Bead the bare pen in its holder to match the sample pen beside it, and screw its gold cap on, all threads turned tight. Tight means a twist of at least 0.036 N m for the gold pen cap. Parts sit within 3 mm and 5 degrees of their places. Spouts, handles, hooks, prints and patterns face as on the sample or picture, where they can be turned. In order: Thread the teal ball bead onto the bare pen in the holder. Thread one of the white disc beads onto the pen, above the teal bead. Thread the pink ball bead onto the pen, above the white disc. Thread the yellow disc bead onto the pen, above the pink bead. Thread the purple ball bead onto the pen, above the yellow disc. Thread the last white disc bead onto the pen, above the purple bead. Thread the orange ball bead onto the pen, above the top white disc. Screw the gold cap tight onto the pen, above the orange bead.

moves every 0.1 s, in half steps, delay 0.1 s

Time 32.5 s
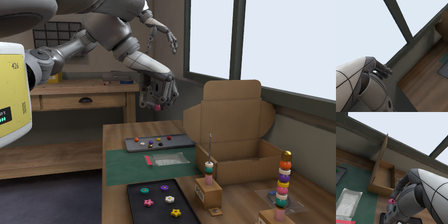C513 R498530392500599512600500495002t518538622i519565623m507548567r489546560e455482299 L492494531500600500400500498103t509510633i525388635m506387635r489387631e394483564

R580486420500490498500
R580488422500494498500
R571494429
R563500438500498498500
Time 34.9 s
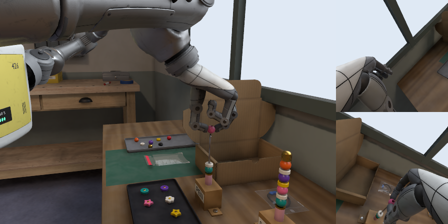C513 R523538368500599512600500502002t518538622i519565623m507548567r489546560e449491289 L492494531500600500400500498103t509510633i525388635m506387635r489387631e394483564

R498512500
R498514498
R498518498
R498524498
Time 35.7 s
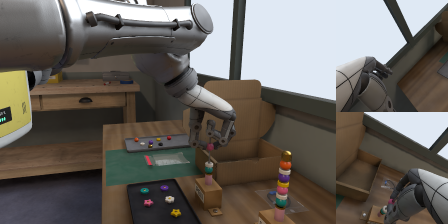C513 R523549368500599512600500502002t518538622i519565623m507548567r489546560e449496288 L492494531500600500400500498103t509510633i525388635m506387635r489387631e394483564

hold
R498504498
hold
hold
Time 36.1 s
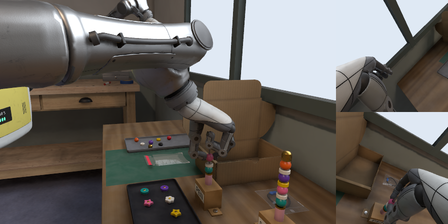C513 R523552368500599512600500502002t518538622i519565623m507548567r489546560e449498288 L492494531500600500400500498103t509510633i525388635m506387635r489387631e394483564

R498500500t501505498i501495499
R498502500t500502499i500498499
R498504500t500499500i500500499
R498502498i500500499
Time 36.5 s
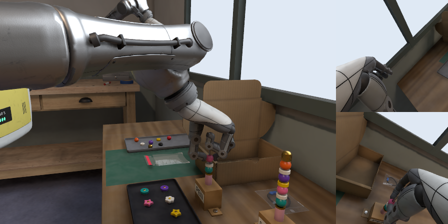C513 R523553368500599512600500502004t517537622i518566623m507548567r489546560e450498288 L492494531500600500400500498103t509510633i525388635m506387635r489387631e394483564

Rt500499500i500501500
R498496498t500499500i500501500
R498494500t500497500i500503500
R498488500t499493500i499507500m500499504r500499503
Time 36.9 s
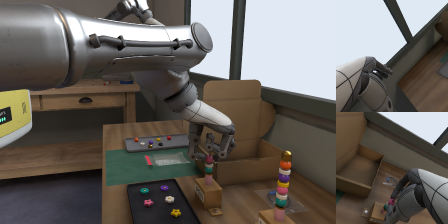C513 R523553368500599512600500502006t517535622i518567623m507548567r489546560e449498288 L492494531500600500400500498103t509510633i525388635m506387635r489387631e394483564

R498478500t499493500m500499506r500498506
R498464498m500500506r500498508
R498442498m500500507r500498507
R496424498t500499500m500500506r500499505e498462506
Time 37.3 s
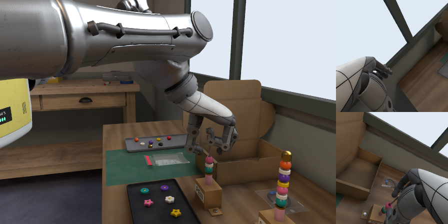C513 R523546368500599512600500502016t516529622i517574623m507547575r489544568e449495288 L492494531500600500400500498103t509510633i525388635m506387635r489387631e394483564

R496420502t500499500m500500505
R491430507
R476446526
R456460547m500500501
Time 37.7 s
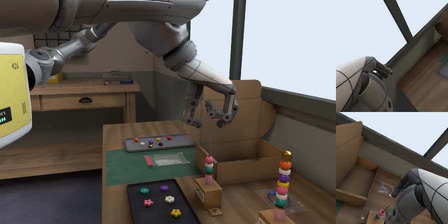C513 R521532371500599512600500502017t516528622i517574623m507547580r489543571e449488290 L492494531500600500400500498103t509510633i525388635m506387635r489387631e394483564

R439474568500502500500
R428484581500504500500r500500501
R425490587500506500500
R425494589500508502500
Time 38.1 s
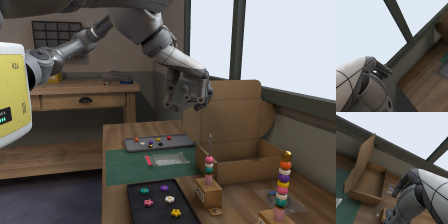C513 R508528386501599512600499499017t516528622i517574623m507547580r489543571e454483297 L492494531500600500400500498103t509510633i525388635m506387635r489387631e395483564

R429496591500510502500
R431496593500512502500
R437496598500512500500
R444494602500512500500
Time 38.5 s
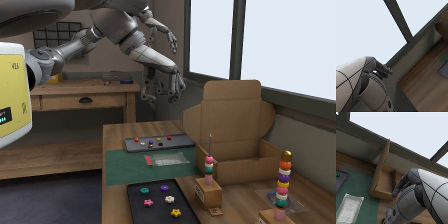C513 R494527406501599512600500491017t516528622i517574623m507547580r489543572e464478315 L492494531500600500400500498103t509510633i525388635m506387635r489387631e395483564

R454494605500512500500
R464496608500514500500
R478496611500514500500
R490496612502514500500
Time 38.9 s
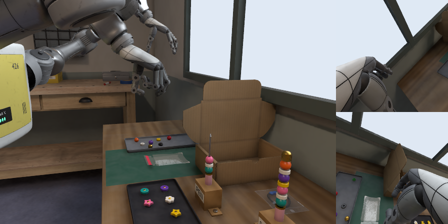C513 R487527429502599512598500481017t516528622i517574623m507547580r489543572e471474341 L492494531500600500400500498103t509510633i525388635m506387635r489387631e395483564

R504500611502512500500
R512510607500512500500
R517534598500510500500
R516558587502510498500
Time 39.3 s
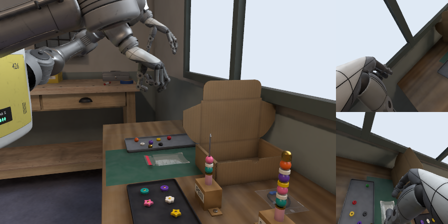C513 R489530451503599511596500473017t516528622i517574623m507547580r489543572e472475367 L492494531500600500400500498103t509510633i525388635m506387635r489387631e395483564

R513584567502508498500
R508598549502508498500
R506608531
R505610518
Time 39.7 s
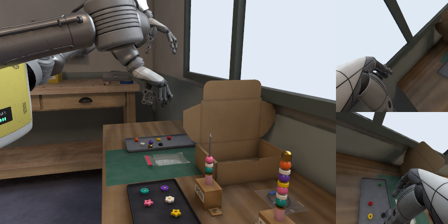C513 R491549463504599511594500467017t516528622i517574623m507547580r489543572e472486380 L492494531500600500400500498103t509510633i525388635m506387635r489387631e395483564

R501602510
R500588504
R498564500
R498542496
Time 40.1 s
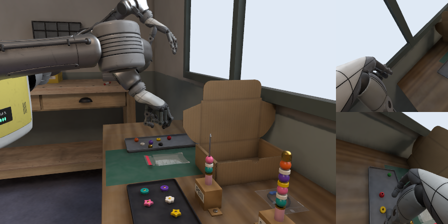C513 R492568465504599511595500467017t516528622i517574623m507547580r489543572e473496384 L492494531500600500400500498103t509510633i525388635m506387635r489387631e395483564

R498518496
hold
hold
hold
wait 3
